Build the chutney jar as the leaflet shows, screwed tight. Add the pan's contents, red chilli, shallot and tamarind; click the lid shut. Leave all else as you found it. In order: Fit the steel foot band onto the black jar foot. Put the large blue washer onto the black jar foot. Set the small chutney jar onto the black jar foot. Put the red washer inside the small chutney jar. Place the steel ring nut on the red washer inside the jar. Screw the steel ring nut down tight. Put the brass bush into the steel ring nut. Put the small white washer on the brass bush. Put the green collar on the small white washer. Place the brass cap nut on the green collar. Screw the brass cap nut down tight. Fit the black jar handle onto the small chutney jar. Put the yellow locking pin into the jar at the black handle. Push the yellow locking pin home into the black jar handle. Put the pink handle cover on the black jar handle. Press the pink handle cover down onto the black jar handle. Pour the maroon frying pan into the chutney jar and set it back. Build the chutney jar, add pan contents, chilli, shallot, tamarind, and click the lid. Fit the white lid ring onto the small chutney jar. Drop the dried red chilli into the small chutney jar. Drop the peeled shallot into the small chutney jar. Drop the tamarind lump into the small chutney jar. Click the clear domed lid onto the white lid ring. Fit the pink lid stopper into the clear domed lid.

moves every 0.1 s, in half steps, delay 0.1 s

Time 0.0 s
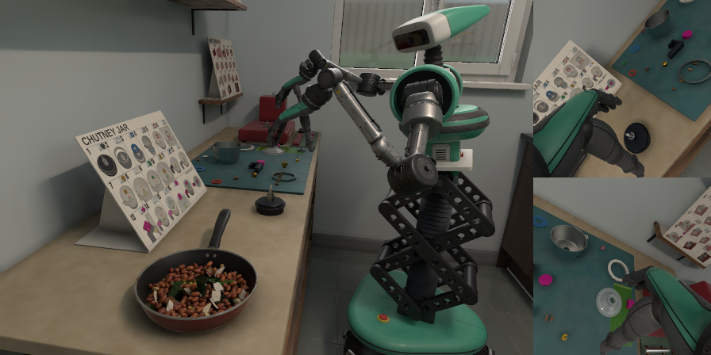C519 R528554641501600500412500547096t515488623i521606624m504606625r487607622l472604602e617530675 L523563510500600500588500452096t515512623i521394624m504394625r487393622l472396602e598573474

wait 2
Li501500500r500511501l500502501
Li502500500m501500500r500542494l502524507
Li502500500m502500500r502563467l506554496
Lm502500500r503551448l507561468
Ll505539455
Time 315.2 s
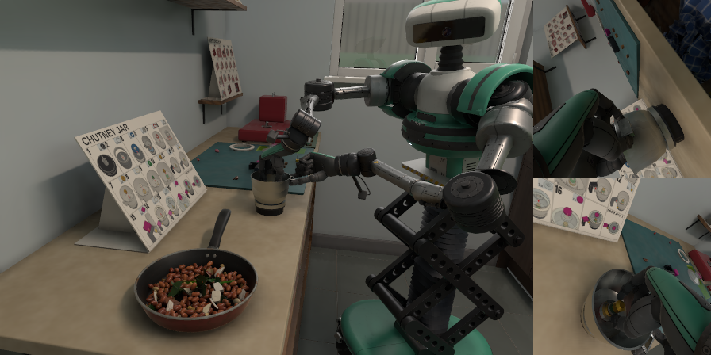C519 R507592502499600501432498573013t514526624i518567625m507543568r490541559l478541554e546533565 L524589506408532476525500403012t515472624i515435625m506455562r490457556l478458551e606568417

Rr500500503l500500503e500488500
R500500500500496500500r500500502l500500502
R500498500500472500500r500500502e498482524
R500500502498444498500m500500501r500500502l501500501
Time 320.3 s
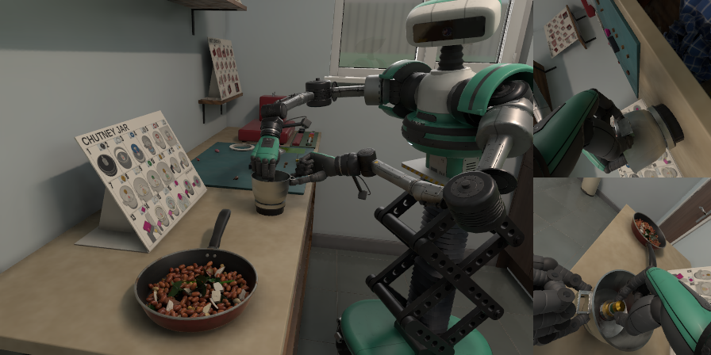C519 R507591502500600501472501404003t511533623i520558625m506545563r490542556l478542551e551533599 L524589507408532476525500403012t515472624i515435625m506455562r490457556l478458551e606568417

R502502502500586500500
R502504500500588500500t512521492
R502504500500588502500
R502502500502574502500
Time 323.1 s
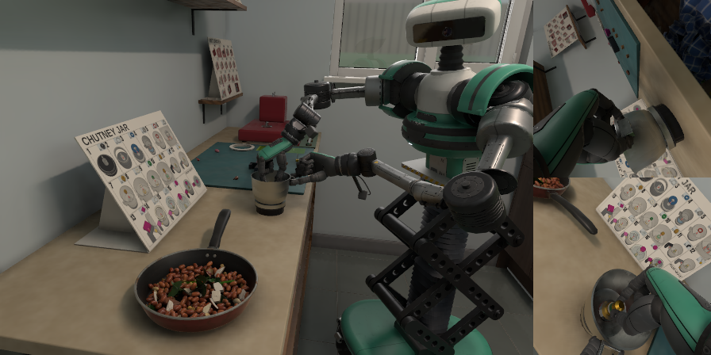C519 R507591502499600499402499479004t518533624i516558625m506545563r490543556l478542551e549535592 L524589506408532476525500403012t515472624i515435625m506455562r490457556l478458551e606568417

Rt507535482i507468483
hold
hold
R500500500500508500500
R500500500500516500500
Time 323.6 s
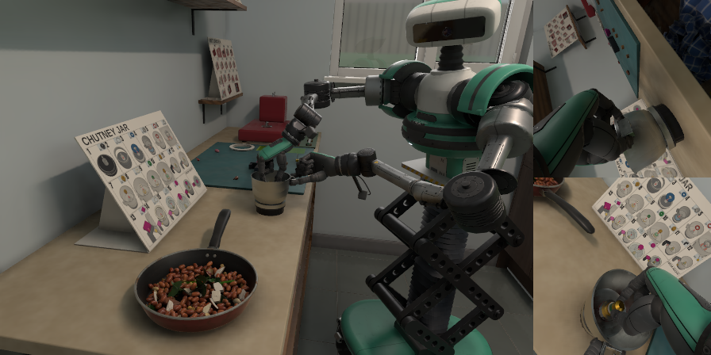C519 R507591502499600500402499481004t518533624i516558625m506545563r490543556l478542551e549535591 L524589506408532476525500403012t515472624i515435625m506455562r490457556l478458551e606568417

R500500500500518498500
R500500502500516498500
R500500502500510500500
hold
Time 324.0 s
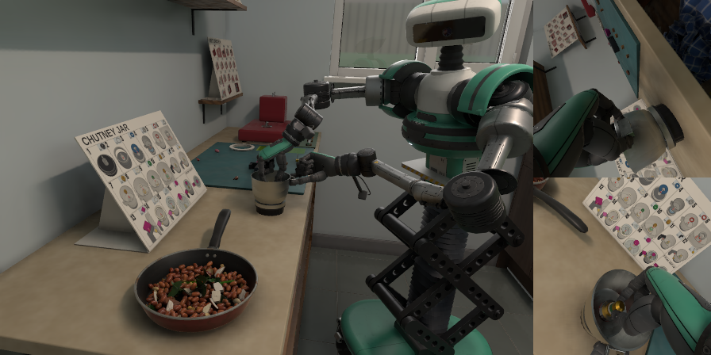C519 R507591502500600500400500492004t516532624i516558625m506545563r490543556l478542551e548535589 L524589506408532476525500403012t515472624i515435625m506455562r490457556l478458551e606568417

hold
hold
hold
R502498500500508500500
R502498500500516500500
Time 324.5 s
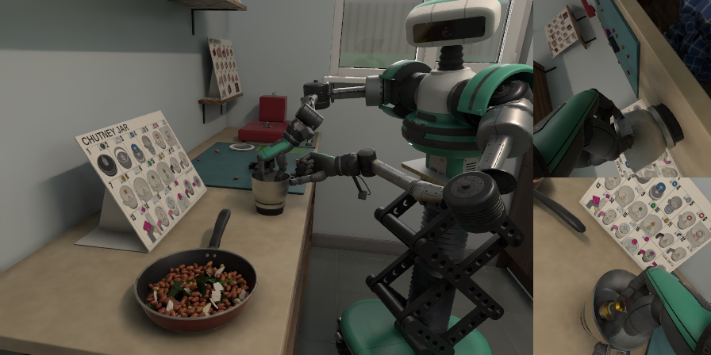C519 R507591502499600500400499493004t516532624i516558625m506545563r490543556l478542551e548535589 L524589506408532476525500403012t515472624i515435625m506455562r490457556l478458551e606568417

R500500500500518500500
R500500500500516498500
R500498500500512498500
hold
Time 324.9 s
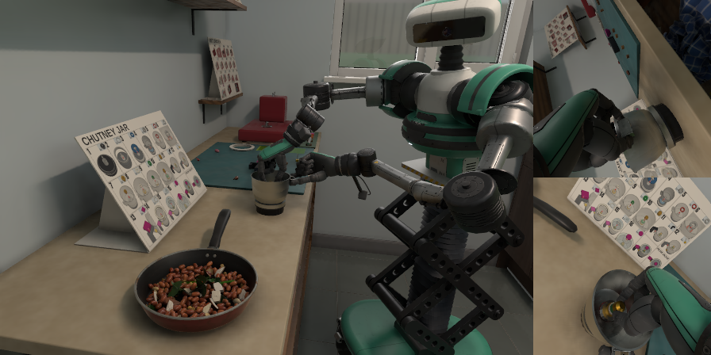C519 R507591502500600500400500505004t514533624i516558625m506545563r490543556l478542551e548536586 L524589506408532476525500403012t515472624i515435625m506455562r490457556l478458551e606568417

hold
R502500502500506500500
R502500502500512500500
R502498500502514500500
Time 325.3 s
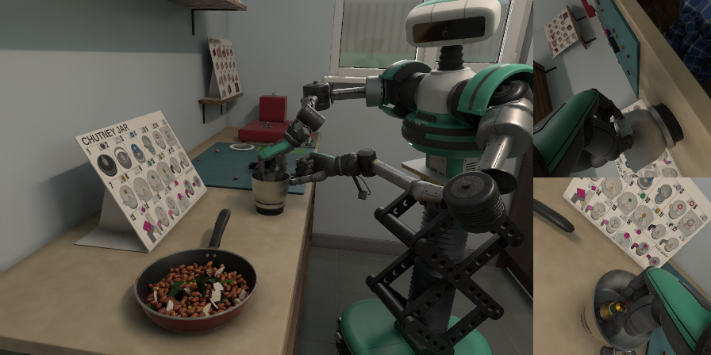C519 R507591502499600499400499508004t514533623i516558625m506545563r490543556l478542551e548536586 L524589507408532476525500403012t515472624i515435625m506455562r490457556l478458551e606568417

R500498500502514500500
R500498500500510500500
hold
hold
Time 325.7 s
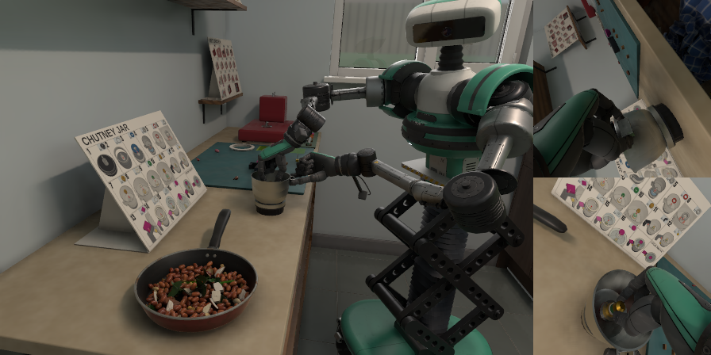C519 R507591502499600500401499516004t513533623i516558625m506545563r490543556l478542551e547536583 L524589506408532476525500403012t515472624i515435625m506455562r490457556l478458551e606568417

Rt513536482
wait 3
R502498502
hold
hold
Rt514536482
R500498500500504500500
R500498500500510500500
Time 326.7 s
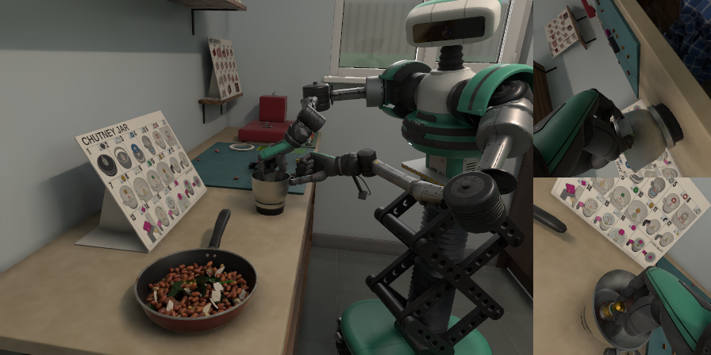C519 R507591502499600500401499515004t513533623i516559625m506545563r490543556l478542551e547536583 L524589507408532476525500403012t515472624i515435625m506455562r490457556l478458551e606568417

R502498500500514500500
R502498500500514500500
R502498500500512498500
hold
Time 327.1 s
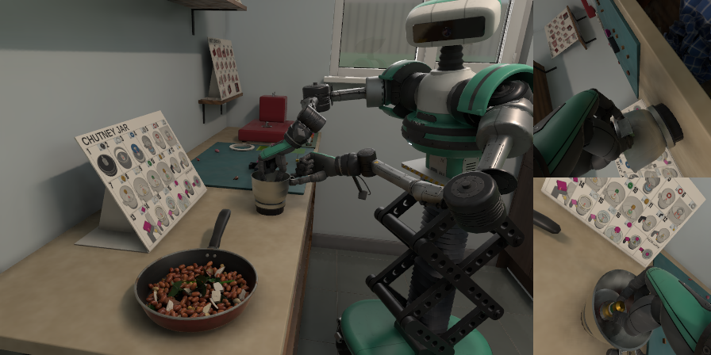C519 R507591502499600500403499523004t514533624i516559625m506545563r490543556l478542551e547537582 L524589507408532476525500403012t515472624i515435625m506455562r490457556l478458551e606568417

hold
Rt511527489i504475489 Lt504472489i505527489
Rt504510497i501491497 Lt501490498i501510498
Rt500499500i499500500 Lt500501500i500499500
R500498500t500499500i499501500 Lt500501500i500499500
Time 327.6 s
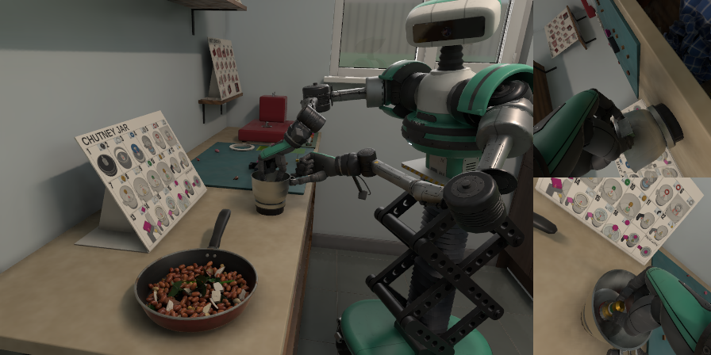C519 R507591502500600500403500525005t514532624i517560626m506545563r490543556l478542551e547537581 L524589507408532476525500403014t515473624i515434625m506455562r490457556l478458551e606568417

Rt501498500i500501500 Lt500501500i500498500
Rt501498500i500501500 Lt500501500i500498500
Rt501495500i499505499m500500502r500499501l500499501 Lt500505500i500495500m500500502r500501501l500501501
Rt501494500i499508499r500497503l500500503 Lt500506500i500495500m500501506r500501502
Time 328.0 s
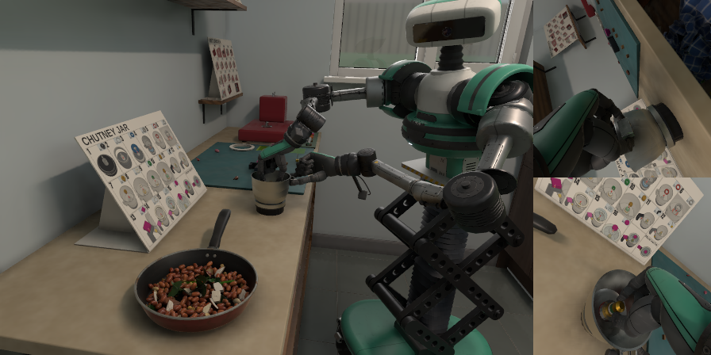C519 R507591502500600500403500526009t514529624i516562626m506545563r490543556l478542551e547537581 L524589506408532476525500403017t515475624i515431626m506455562r490457556l478458551e606568417

Rt501496500i499507499m500499507r500498506l500499503 Lt500504500i500497500m500501508r500502506l501502505
Rt501499500i500503500m500499504r500499504l501498506 Lt500501500m500501507r500501504l501501504
Rm500498505r500500503 Lm500500506r500501507
Rm500499504r500501504l500500503 Lm500500502r500501505l501501503
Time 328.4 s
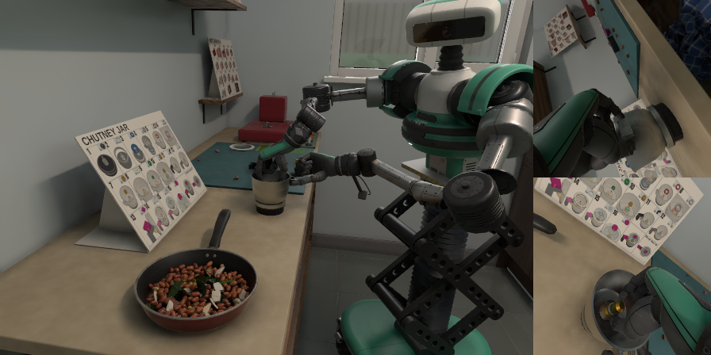C519 R507591502500600500403500526016t515525624i515569625m506543568r490540561l479540556e547537581 L524589506408532476525500403023t515480624i515427626m506457571r490459561l479460555e606568417

Rl500500502 Lt500499500m500500502
Rr500500503 Ll500501502
Rm500501502 L504498502r500500501l500500502
Rr500499501 L525492506
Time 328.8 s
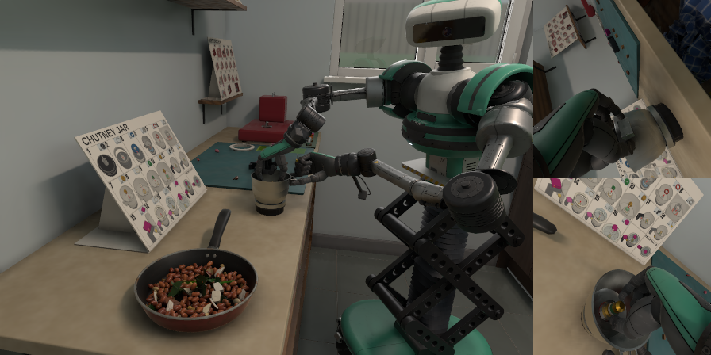C519 R507591502500600500403500526015t515525624i516569625m506542572r490541565l478539559e547537581 L524589507408532476525500403022t515479624i515427626m507457573r490460565l479461558e606568417

R500496500 L543484511502500500500m500499501
R502476500m500501501e498484500 L543472505510492501500
R502454502e496474502 L530464494518482505500
R502442506m500500501e498472506 L511458483531474508500
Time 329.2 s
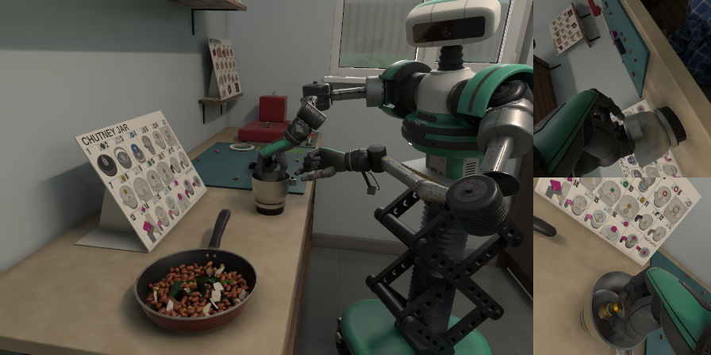C519 R507588502500600500403500526016t515525624i516569625m506543574r490540566l478539559e547536581 L531584507409532474529505404022t515479624i515427626m507456574r490460566l479461559e608569416

R501444516500496500500l500500501 L498460474539468509500
R506456552500478500500 L489464463543464509500
R511478589502460500500 L486474457543462509500
R515486609500452500500 L484484455543462511500e517528517
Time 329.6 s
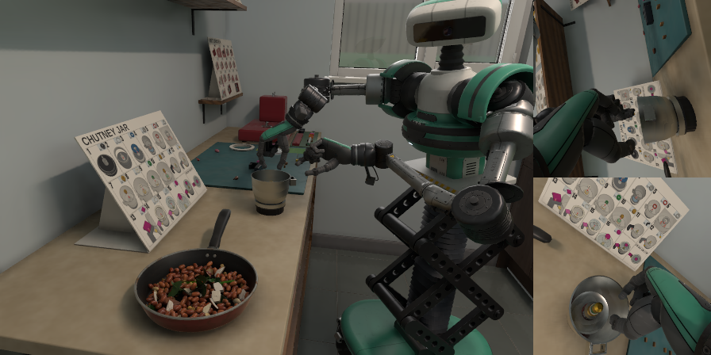C519 R508578510500600500401500515016t515525624i516569625m506543574r490540566l478539560e548531588 L531577500415537463549532419022t515479624i515427626m507456574r490460566l479461559e612575419

R515490613500448498500 L484492451543462511500
R515490613500448498500e587488635 L484496447543462511500
R515486611500448498500e600484622 L484496447543462511500
R515486609500448498500 L484498447543462511500
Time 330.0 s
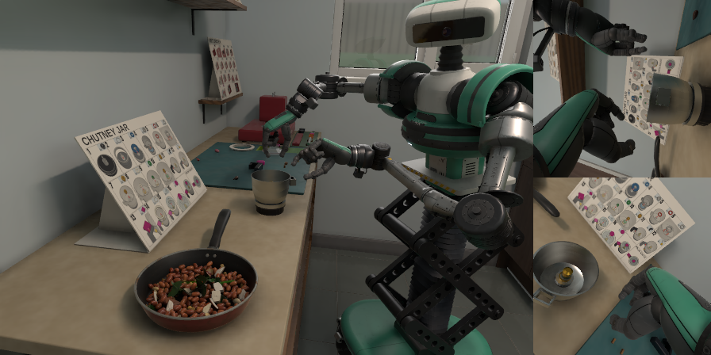C519 R511576534499600500402499478016t515525624i516569625m506543574r490540566l478539560e561529617 L528575489424545453565558450022t515479624i515427626m507456574r490460566l479461559e617581423

R515488605498450498500 L484498447543462509500
R511490591498458498500 L483496445543462509500
R508492574500466498500 L483496445543462509500
R504494552500476498500 L481498445543462509500e494514531
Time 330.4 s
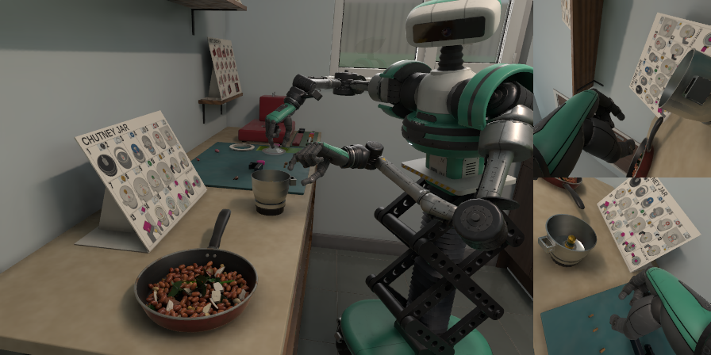C519 R513573555500600500415500447016t515525624i516569625m506543574r490540566l478539560e583527636 L525575477434556450569572490022t515479624i515427626m507456574r490460566l479461559e619586428

R503496536500482500500 L481496443543462509500e490512531
R502498520500490500500 L481496443543462509500e491512533
L483496445545462508500e489512535
L483496445545462510500
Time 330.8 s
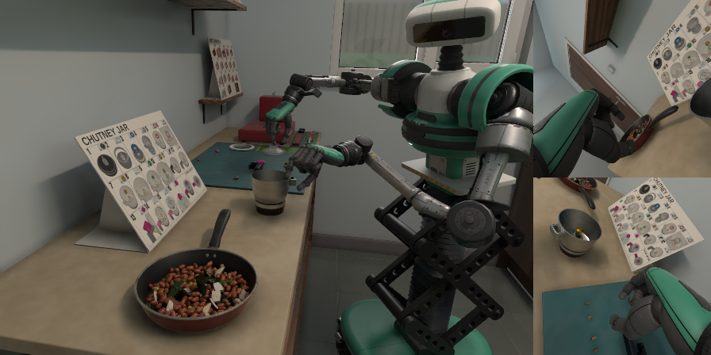C519 R514572561500600500422500438016t515525624i516569625m506543574r490540566l478539560e590527639 L521575465444568453561572532022t515479624i515427626m507456574r490460566l479461559e618589435

L483496443543462509500
L483496443543462509500
L483496443543464509500
L485496443543464509500
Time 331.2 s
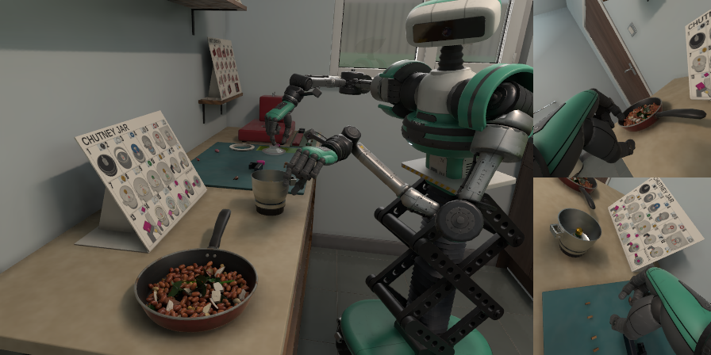C519 R514573561500600500421500438016t515525624i516569625m506543574r490540566l478539560e590527639 L518575453451579463542559569022t515479624i515427626m507456574r490460566l479461559e615590442

L485496443543462509500
L485496443543462509500e466490529
L485498443543464509500e466486523
L485496445541466509500
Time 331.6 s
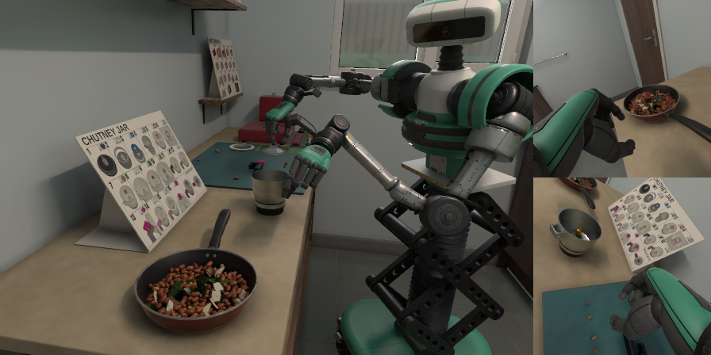C519 R514573561500600500421500438016t515525624i516569625m506543574r490540566l478539560e590527639 L515575441454586476517535592022t515479624i515427626m507456574r490460566l479461559e609590449

L488498451537468507500
L491498465527476506500
L494498476516484505500
L496498480512488503500
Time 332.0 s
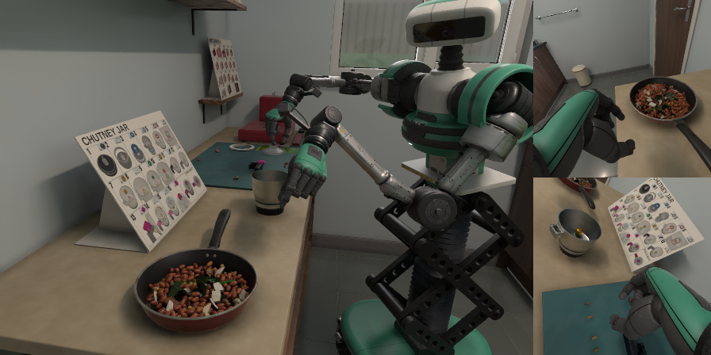C519 R514573561500600500421500438016t515525624i516569625m506543574r490540566l478539560e590527639 L513575433453588488496511599022t515479624i515427626m507456574r490460566l479461559e603587454

L497498482512490501500
L497498482512490503500
L497498484512490503500
L499500490
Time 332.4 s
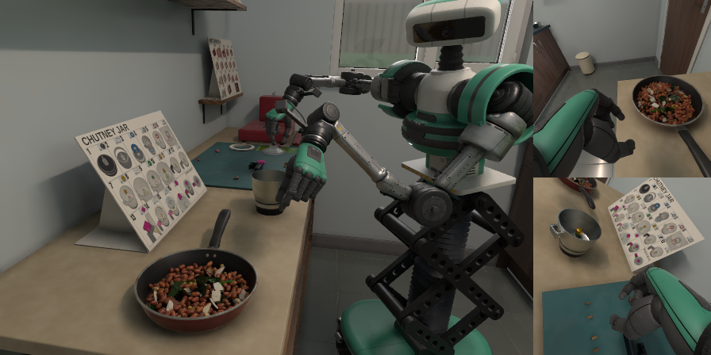C519 R514573561500600500421500438016t515525624i516569625m506543574r490540566l478539560e590527639 L512575429453588492488502599022t515479624i515427626m507456574r490460566l479461559e600585455

L500498496502496500500
hold
hold
hold
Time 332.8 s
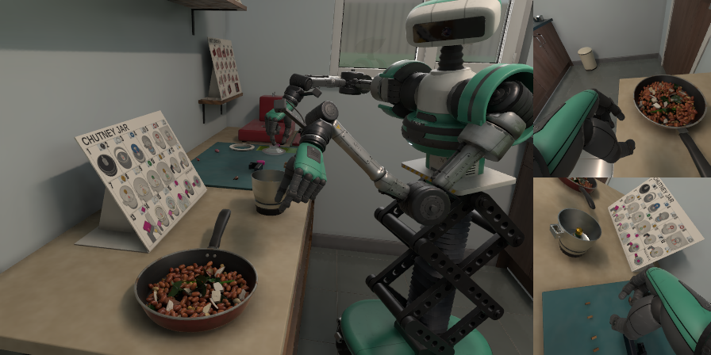C519 R514573561500600500421500438016t515525624i516569625m506543574r490540566l478539560e590527639 L512575428453588493485500599022t515479624i515427626m507456574r490460566l479461559e599584455

B497495500
B491485500
B485476500
B481469500
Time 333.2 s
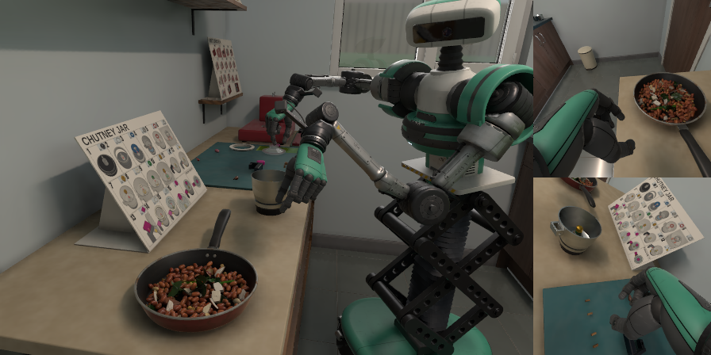C519 R515573564500600501421501438016t515525624i516569625m506543574r490540566l478539560e591527642 L513576431453588493485499599022t515479624i515427626m507456574r490460566l479461559e600584458

B479465500
B480466500
B482471500
B486478500
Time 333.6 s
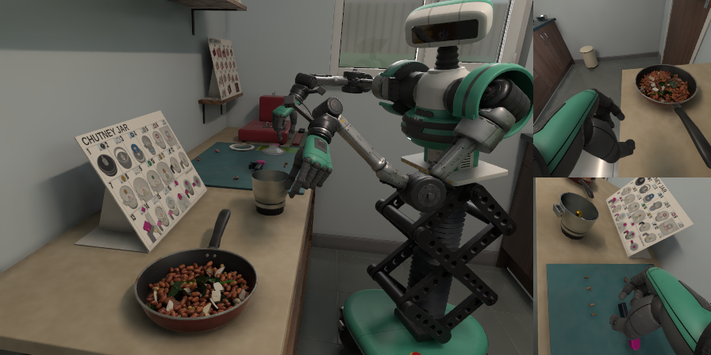C519 R521573582500600500421500438016t515525624i516569625m506543574r490540566l478539560e596527657 L519575449453588493485500599022t515479624i515427626m507456574r490460566l479461559e605584474

B492487500
R500498496 L500502496 B497493499
B499492495
B499485489
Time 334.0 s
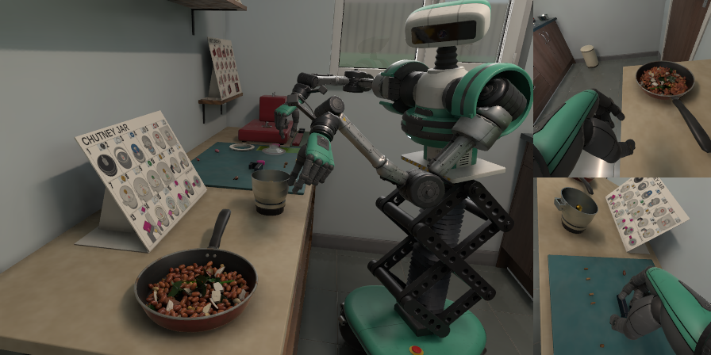C519 R522572587500600500421500438016t515525624i516569625m506543574r490540566l478539560e599527665 L520575454453588493485500599022t515479624i515427626m507456574r490460566l479461559e607584481

B498476483
B497468478
B497462473
B496456469
